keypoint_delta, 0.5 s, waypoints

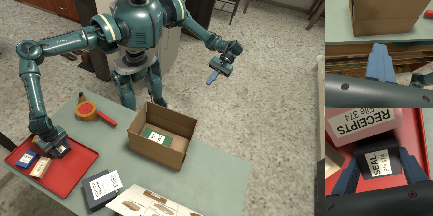R -434 861 408, 2 100 -1, 56 0 83, 59. L 266 646 678, -58 54 -62, -73 0 68, 0. Base. Camera 893, 4 79 62, 100 -6 0

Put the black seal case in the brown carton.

R515425506505500507494500491 L500500500497500503503500497 B500500500
